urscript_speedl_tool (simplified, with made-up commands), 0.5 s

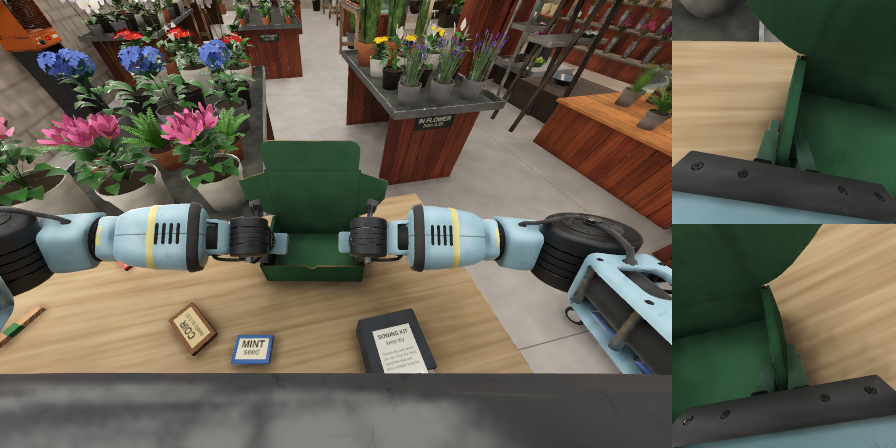R 64 518 358, 2 86 51, 100 -1 -1, 10. L -176 522 358, -6 87 49, 100 7 -1, 16. Base. Head 0 50. Camera 550, 0 76 65, 100 0 0

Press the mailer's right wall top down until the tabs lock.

right: speedl(in_tool([-0.005, -0.001, 0.007, -0.02, 0.01, -0.01]), a=5)
right: rq_move(232)
left: speedl(in_tool([0.000, 0.000, 0.000, 0.00, 0.00, 0.00]), a=5)
left: rq_move(218)
set_base([0.000, 0.000, 0.000])
set_head([0.00, 0.00])
